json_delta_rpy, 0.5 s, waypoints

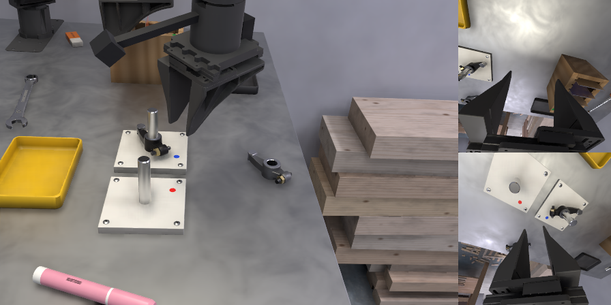R 380 -207 91, -3 12 -99, -69 72 11, 28. L 268 15 115, 3 -2 -100, -4 100 -2, 75. Camera 391 -710 376, 8 83 -54, 100 -5 7

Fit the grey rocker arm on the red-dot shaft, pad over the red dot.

{"right": {"position": {"x": 50.8, "y": 23.7, "z": -16.3}, "rotation": {"roll": 3.9, "pitch": -4.8, "yaw": 31.5}}}
